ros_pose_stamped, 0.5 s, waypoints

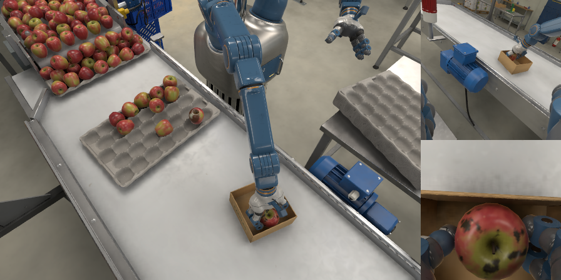R 637 -489 55, 36 -11 -93, -29 -96 0, 53, tips 0 -40 116, 16 37 118, -15 34 118. L 431 86 291, 57 -78 -26, -71 -63 33, 115, tips 0 72 116, 15 -71 117, -15 -71 117. Camera 742 -805 903, -43 36 -83, 65 76 -1
right_pose: {position: {x: 0.6370, y: -0.4889, z: 0.0549}, orientation: {x: 0.970, y: -0.146, z: 0.191, w: 0.027}}
right_gripper: {position: 0.0528}
right_thumb: {thumb_x: 0.0000, thumb_y: -0.0399, thumb_z: 0.1159}
right_index: {index_x: 0.0155, index_y: 0.0368, index_z: 0.1176}
right_middle: {middle_x: -0.0154, middle_y: 0.0341, middle_z: 0.1175}
left_pose: {position: {x: 0.4310, y: 0.0855, z: 0.2907}, orientation: {x: 0.760, y: -0.231, z: 0.486, w: 0.364}}
left_gripper: {position: 0.1146}
left_thumb: {thumb_x: 0.0000, thumb_y: 0.0720, thumb_z: 0.1156}
left_index: {index_x: 0.0152, index_y: -0.0707, index_z: 0.1173}
left_middle: {middle_x: -0.0152, middle_y: -0.0707, middle_z: 0.1173}

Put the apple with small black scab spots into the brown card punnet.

right_pose: {position: {x: 0.6370, y: -0.4896, z: 0.0477}, orientation: {x: 0.970, y: -0.147, z: 0.192, w: 0.027}}
right_gripper: {position: 0.0379}
right_thumb: {thumb_x: 0.0000, thumb_y: -0.0384, thumb_z: 0.1154}
right_index: {index_x: 0.0148, index_y: 0.0348, index_z: 0.1166}
right_middle: {middle_x: -0.0149, middle_y: 0.0321, middle_z: 0.1170}
left_pose: {position: {x: 0.4308, y: 0.0855, z: 0.2908}, orientation: {x: 0.760, y: -0.231, z: 0.487, w: 0.364}}
